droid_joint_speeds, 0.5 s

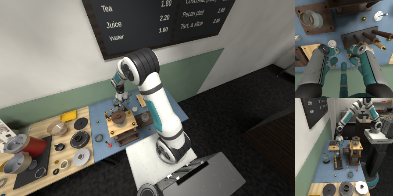R joints -14 32 107 0 42 -14, 564 126 249, 0 -1 -100, 88 47 0, 37, tips 0 -27 147, 25 -8 146, 15 21 146, -16 21 146, -25 -8 146. Torso joints 852. Base. Head -25 52. Camera 11 157 972, 56 -26 -79, -42 -91 0

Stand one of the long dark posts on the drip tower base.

[-0.04, 0.14, -0.06, 0.00, -0.08, 0.04, 0.77, 0.000, 0.000, 0.000, 0.000, 0.000, 0.000, 0.000, 0.000, 0.000, 0.000, 0.000, 0.000, 0.000, 0.000, 0.000, 0.000, 0.000, 0.000, 0.000, 0.00, 0.00]
